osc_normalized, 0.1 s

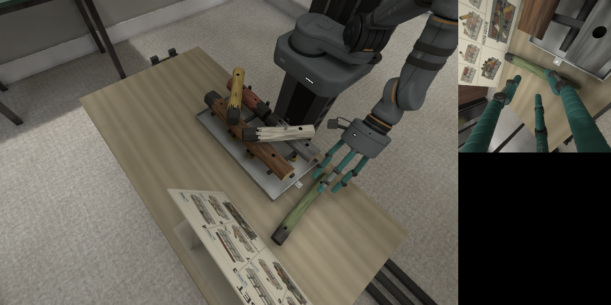R 371 382 103, 57 8 -82, -29 -91 -29, 62. Base. Camera 770 395 714, -34 -38 -86, -78 63 4

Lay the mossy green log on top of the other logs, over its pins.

[0.111, 0.004, -0.062, 0.000, 0.000, 0.000, 0.03, 0.000, 0.000, 0.000]
